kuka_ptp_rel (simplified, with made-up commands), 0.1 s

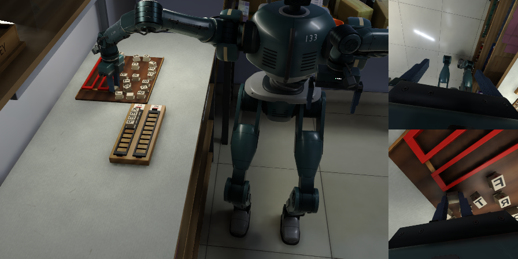R joints 128 42 98 98 63 55 -24, 83 -660 852, 1 -1 -100, -97 26 -1, 26. L joints 122 35 -96 104 -61 97 -111, 398 121 1069, 0 0 -100, 0 -100 0, 110. Torso joints 318. Base. Camera 1467 -58 1790, -77 -16 -62, -19 98 -1

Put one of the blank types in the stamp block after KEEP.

R: GRIP(11.6)
